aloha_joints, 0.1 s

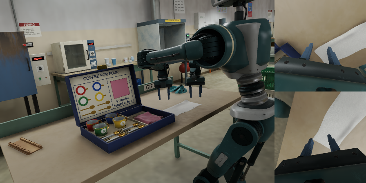R joints 85 35 -109 122 -105 73 -42, 333 -100 72, -1 3 -100, 75 66 1, 48. L joints 83 18 -102 84 -95 76 19, 476 47 74, -1 1 -100, -75 -66 0, 48. Torso joints 424. Base. Camera -381 1001 449, 74 -63 -24, -66 -74 -10
[1.452, 0.315, -1.777, 1.473, -1.661, 1.328, 0.335, 0.44, 1.477, 0.616, -1.894, 2.123, -1.830, 1.268, -0.735, 0.44, 0.424, 0.000, 0.000, 0.000]

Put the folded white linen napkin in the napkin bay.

[1.445, 0.267, -1.770, 1.426, -1.653, 1.344, 0.483, 0.44, 1.491, 0.557, -1.919, 2.136, -1.832, 1.257, -0.801, 0.44, 0.423, 0.000, 0.000, 0.000]
